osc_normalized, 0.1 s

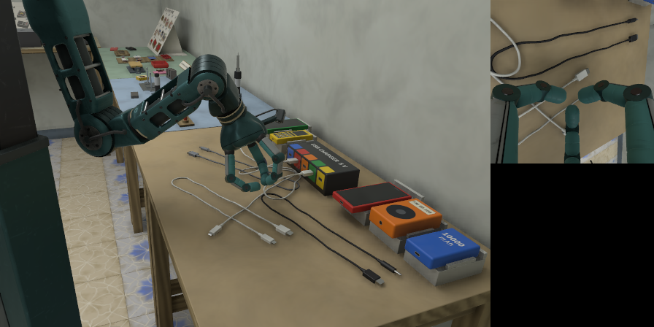R 173 -413 922, -14 -53 -84, -94 -20 28, 18, tips 0 -17 136, 15 9 136, -15 9 137. Base. Camera -503 -675 1296, 83 38 -41, 42 -91 2

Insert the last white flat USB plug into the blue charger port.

[-0.029, -0.028, -0.050, 0.061, -0.021, -0.070, 0.76, 0.000, 0.000, 0.000, 0.000, 0.000, 0.000, 0.000, 0.000, 0.000, 0.000, 0.000, 0.000]
